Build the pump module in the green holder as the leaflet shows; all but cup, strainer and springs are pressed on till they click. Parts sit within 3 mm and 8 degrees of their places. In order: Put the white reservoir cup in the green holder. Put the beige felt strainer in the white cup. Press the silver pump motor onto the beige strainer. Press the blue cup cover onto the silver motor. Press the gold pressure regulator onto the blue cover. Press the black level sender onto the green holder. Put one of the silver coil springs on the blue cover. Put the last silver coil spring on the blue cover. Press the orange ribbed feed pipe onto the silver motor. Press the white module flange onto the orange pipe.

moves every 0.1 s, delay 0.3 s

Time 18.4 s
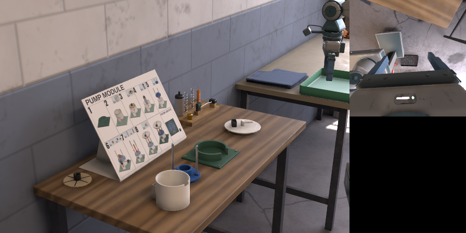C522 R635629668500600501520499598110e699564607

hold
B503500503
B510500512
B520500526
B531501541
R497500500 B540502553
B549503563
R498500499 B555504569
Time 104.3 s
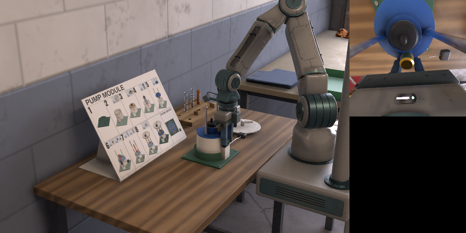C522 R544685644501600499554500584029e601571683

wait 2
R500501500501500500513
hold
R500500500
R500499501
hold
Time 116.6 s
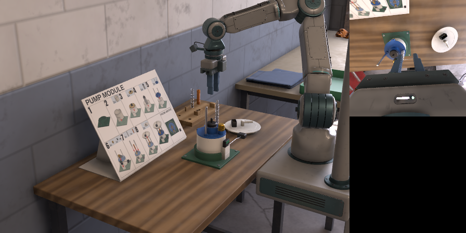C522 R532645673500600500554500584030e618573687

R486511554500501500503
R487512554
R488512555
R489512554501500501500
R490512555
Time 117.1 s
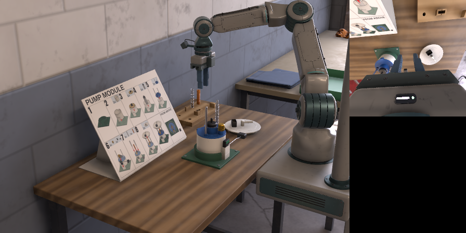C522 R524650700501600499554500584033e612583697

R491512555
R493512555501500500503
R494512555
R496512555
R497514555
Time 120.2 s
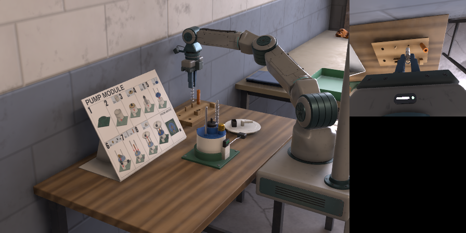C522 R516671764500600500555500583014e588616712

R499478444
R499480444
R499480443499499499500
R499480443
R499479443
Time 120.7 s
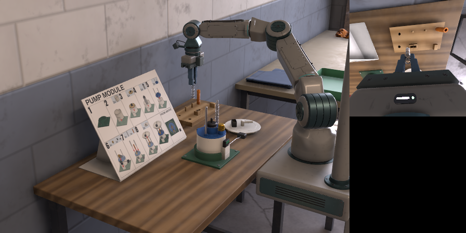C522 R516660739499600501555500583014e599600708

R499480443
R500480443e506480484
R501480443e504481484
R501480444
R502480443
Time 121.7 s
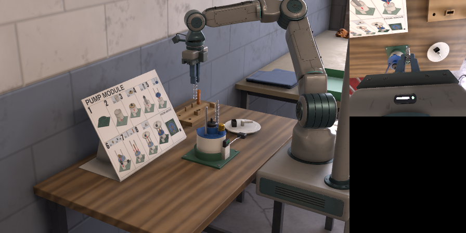C522 R517640682500600500554499584014e605577690

R513486448500499500500e505485480
R514490453
R511497467
R507503480
R502504492
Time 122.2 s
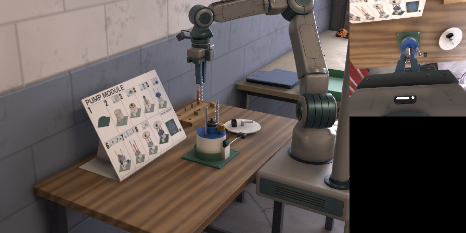C522 R522631654500600501554500584014e606568679

R501502498499500500500
R500500500
hold
hold
R500504500
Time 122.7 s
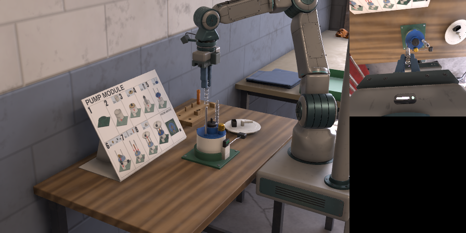C522 R525631644500600500553500585014e607565675

R500508500
R500511500
R500510500
R500506500
R500502500
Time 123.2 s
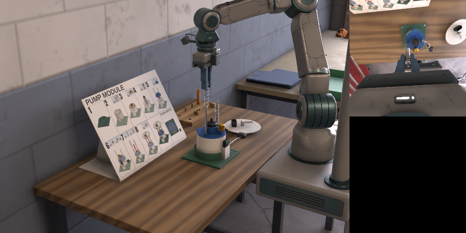C522 R525633644500600500553500585014e607566675

hold
hold
R500505500e499503504
R500511500e497503505
R500522500e495503505
R500530501e494503504
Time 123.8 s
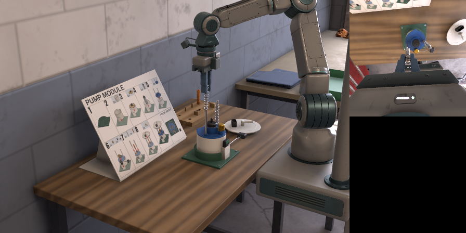C522 R525636644500600500553500585014e607566676

R500537500e491505505
R500537500e490505505
R500531500e491504504
R500523501e493504504
R500516500
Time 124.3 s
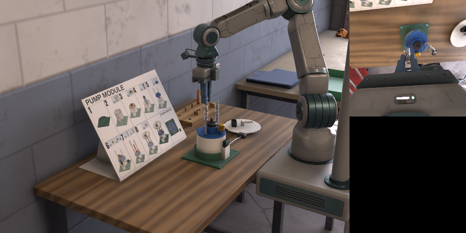C522 R525647644500600500553500585014e603568678

R500511500
R500505500
hold
hold
R500499500500500500513
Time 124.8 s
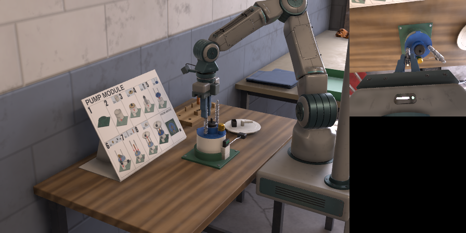C522 R525659644500600500553500585014e600569679

hold
hold
hold
hold
hold
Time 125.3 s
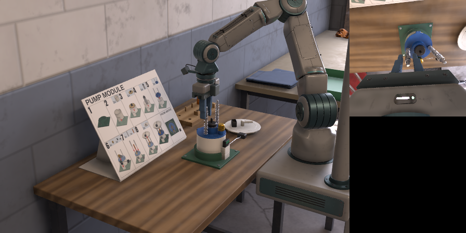C522 R525659644500600500553500585027e600569679

R500493500
R500484501
R500472503
R498464507e512497499
R495468519
R491479533500500500503
R490493547
R490502554
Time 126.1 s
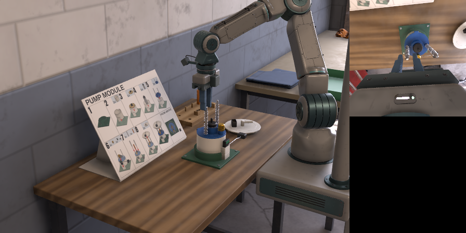C522 R525649645500600500553500585027e604568678

R492507558e501517523
R494508559e502518523
R497508558500501500500e503518521
R499508558500501500503e504517519
R500508558e503518518
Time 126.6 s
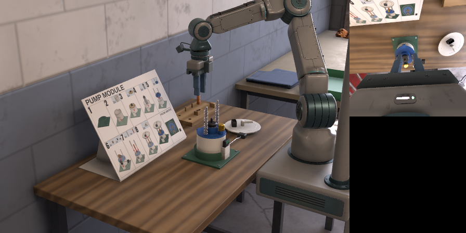C522 R520645668500600500553500585030e606573686

R501509559e502518518
R501509559e501519517
R502508558e499519516
R502509558
R503509558501500500500
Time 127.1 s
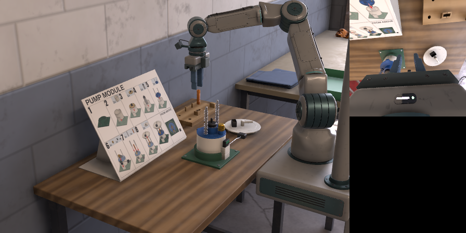C522 R519649697500600499554501584033e607582696

R503509559501500500503
R504508558
R504508558
R504509558
R504511558
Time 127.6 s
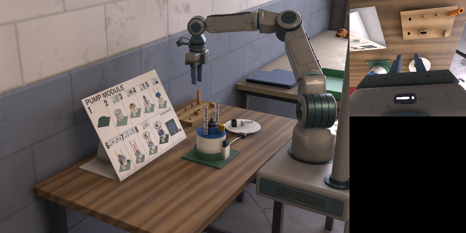C522 R520654727500600499554501584036e605593704

R504513557
R504518555
R502524552
R502533546501501500500
R502540537
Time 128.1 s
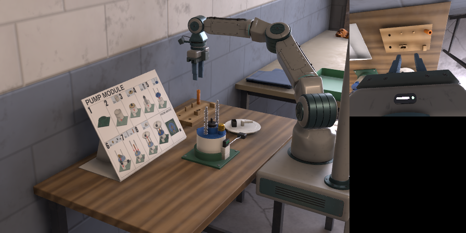C522 R522659756500600499554501584036e597606710

R501542523
R500539511
R499530503
R500521501
R499511500
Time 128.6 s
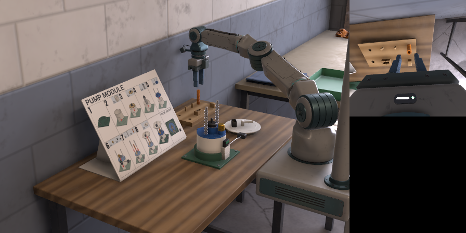C522 R524676777500600499555501583036e583624713

hold
hold
hold
hold
R500500500500500500464
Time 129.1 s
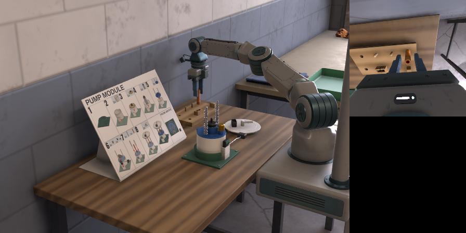C522 R523686778500600499555500583036e584628714

hold
hold
hold
R500496500
R500490500
R500482499
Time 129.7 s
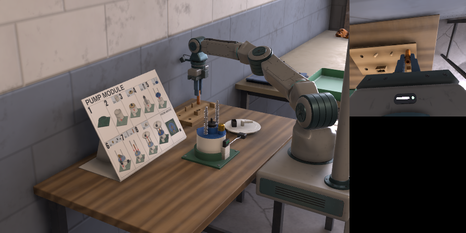C522 R523686778500600500555500583015e584628714

R500477498
R500476491
R499478480
R500480465
R500481453
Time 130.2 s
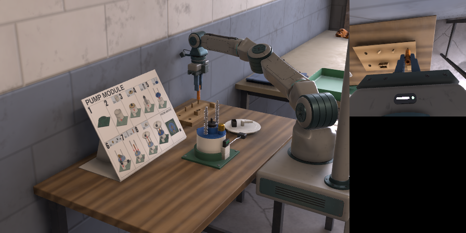C522 R523678777500600500555500583015e583625713

R500481446
R499483443
R498484443
R499484442
R499484443499499500500
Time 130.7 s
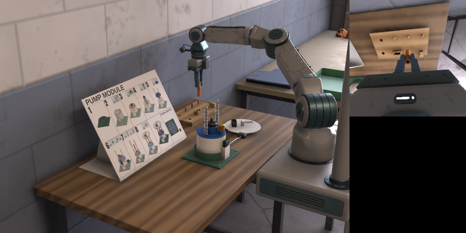C522 R523668757500600501555499583015e598610713

R498484443
R498485443
R498484443
R499484443
R499484443
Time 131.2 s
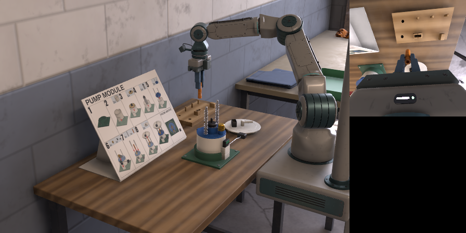C522 R522661728500600500554500584015e608596707

R500485443
R500484443
R501484443
R501485443e499482482
R503485443e499483483
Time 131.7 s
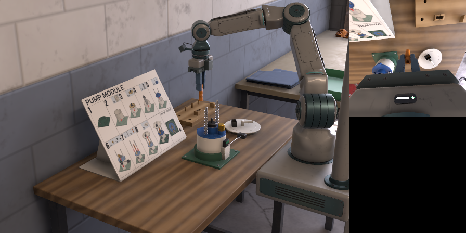C522 R523653699500600500554500584015e610584698

R504486443e500483481
R508486444e501483479
R512488446e504485480
R514496455
R513508467
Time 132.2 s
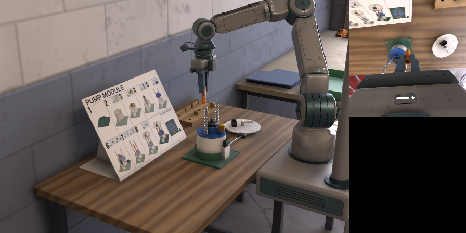C522 R524646671500600500554500584015e610574688

R509517480
R504519491499499500500
R501514497
hold
hold
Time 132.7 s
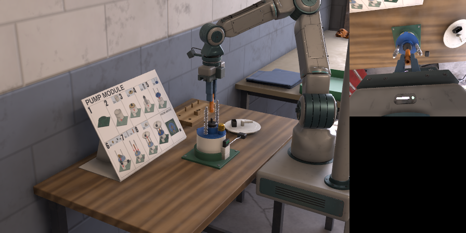C522 R530648653500600500554500584015e612568680

hold
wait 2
R500502500
R500504500
R500506500
R500506500
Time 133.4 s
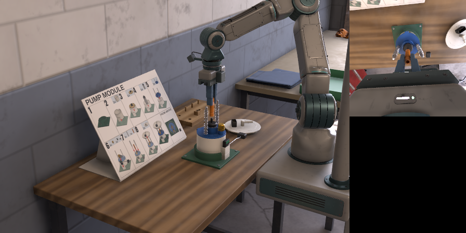C522 R530650653500600499553501585015e611569681

R500506500
R500506500e498502503
R501506500e498502503
R501506500e498502503
R500506500
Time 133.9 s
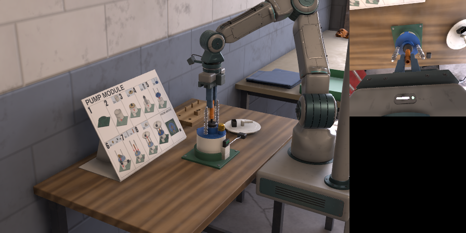C522 R530653653500600499553501585015e610569681

R500506500
R500506500
R500506500
R500506500
R500509500
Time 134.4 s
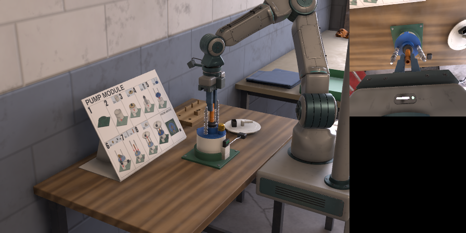C522 R530656653500600499553500585015e609570682

R500511500
R500512500
R500514500
R499501500500500500500
R500500500
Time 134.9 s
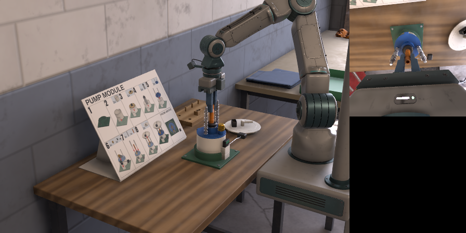C522 R530657653500600500553500585015e608570682

R500501500
hold
hold
hold
R501499500
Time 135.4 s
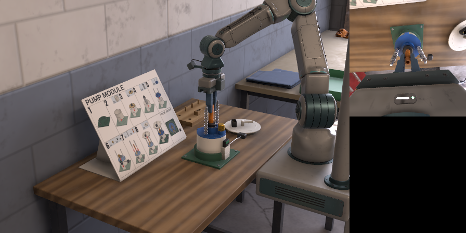C522 R530657653499600500553501585015e609569681

R501498500
hold
hold
R500500500
R500501500500500500511
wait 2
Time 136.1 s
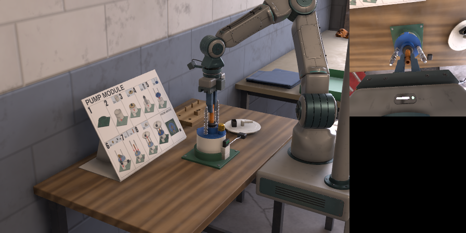C522 R530657653500600500553500585015e609569681

hold
R500493500
R500484500
R500471502500502500500e509496497
R498463505500504500500e510496495
R495466511500510500500e507495493
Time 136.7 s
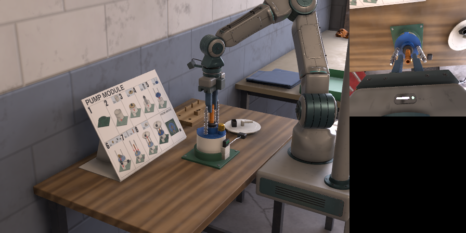C522 R530656653500600500553501585026e609569681

R493477517500515499503
R495491521500519499500
R498501521500519500500
R503507520500520500500
R506509519500520500503
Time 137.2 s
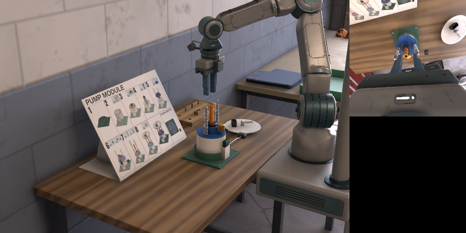C522 R528641658500600500566500575029e613567678

R509511518501520500500e508496494
R510512517501520500500
R511513518500520500500
R511513518500520500503
R512513517500520500500
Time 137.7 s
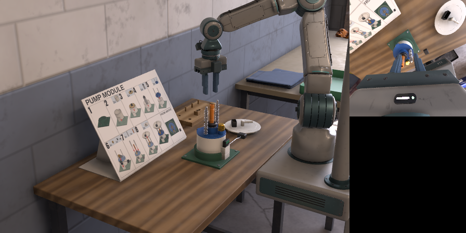C522 R531645667500600500588500548032e615564675

R513513516500520500500
R513513516500520500500
R513513516501520500500e505497494
R513513516501520500500
R514514517500520500504
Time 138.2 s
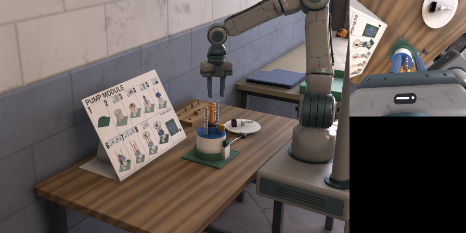C522 R536652676500600499599500515035e618562671

R514514517500520500500
R513514516500520500500
R514514516501520500500
R514514516500520500503
R514514516500520500500
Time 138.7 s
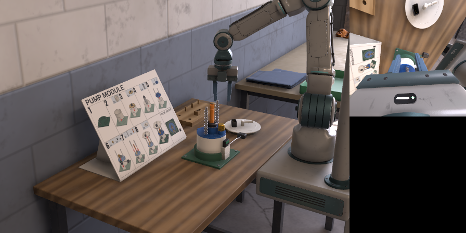C522 R543659685500600500598500480039e620561668

R514514516500520500500
R514514516501519500500
R514514516501519500500
R514514516500520500500
R514514516500520500504
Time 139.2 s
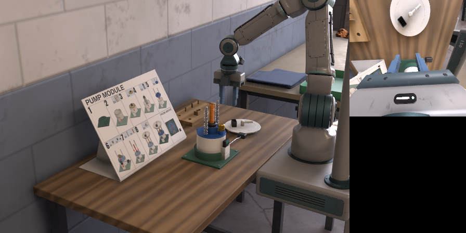C522 R549666692500600499587500450042e620560667

R514515516500520500500
R514515516501520500500
R514515516501520500500
R514515516501520500500
R514516516500520500500
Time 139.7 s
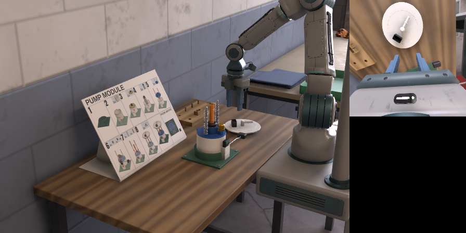C522 R557674701500600499562500421046e620561669

R514516516500520500504
R513516515500518500500
R512515514500516500500
R509513510500513500500
R506510506501508500500
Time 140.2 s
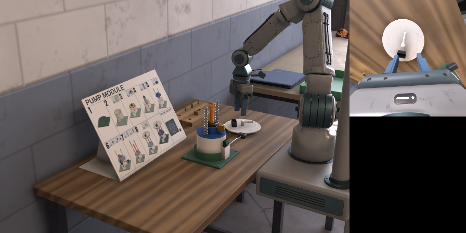C522 R564682709500600500531500405050e620564674

R503506502501504499500
hold
R500500501500500500500
hold
hold
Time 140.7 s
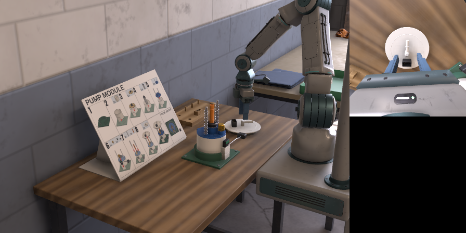C522 R567687713500600500515500401050e619566678

R500504500500499500500
R500510500e502506509
R500518500500499500500e503512516
R500522500500498500500e501513518
R500520500
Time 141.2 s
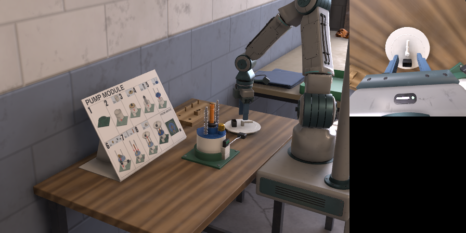C522 R567688713500600500516500401050e619566678

R500513500
R501507500
hold
hold
hold
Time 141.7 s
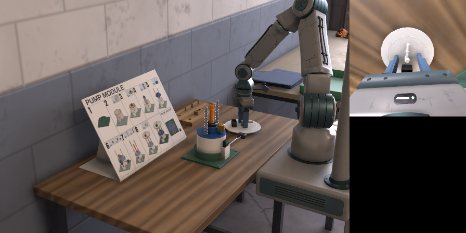C522 R567697713500600500517500402050e619572685

R500499500500500500460
R500500500500500500460
R500500500500500500465
hold
R499497500
R499491499500499500500
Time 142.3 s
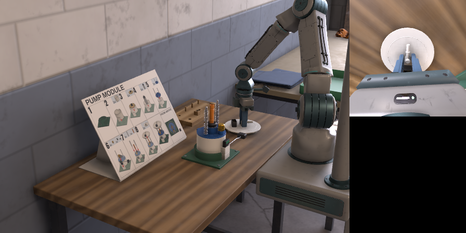C522 R567697713500600500517500402014e619572685

R497482498500495500500
R494476494500490500500
R491472492500485500500
R489472490500482500500
R489472490500480500500
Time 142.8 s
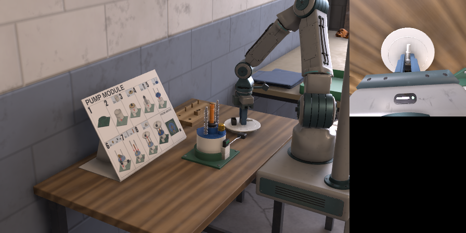C522 R567694713500600500520500402014e620570683

R488473490499480500500
R488474490499480500500
R488475490500480500500
R488475489500479501500
R488474489500480501500
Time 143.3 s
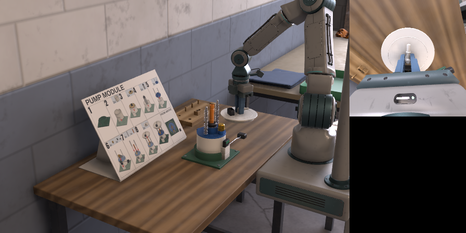C522 R562680708500600500549500413014e623565676

R489475490500480500500
R489475490500480500500
R488476490500480500500
R488476490500480500500
R488477489500480500500
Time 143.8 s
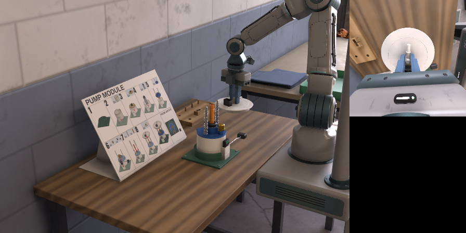C522 R556667703499600501576501435014e626563671

R489477488500480500500
R489478488500480500500
R489478488500480500500
R489479487499480500500
R489480486500480500500e502504508
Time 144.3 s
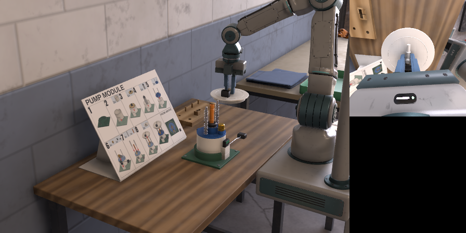C522 R550655697499600501594501466014e628562669

R489482485500480500500
R489482485500480500500
R489483485500480500500
R489484484500480500500
R490486483500480500500
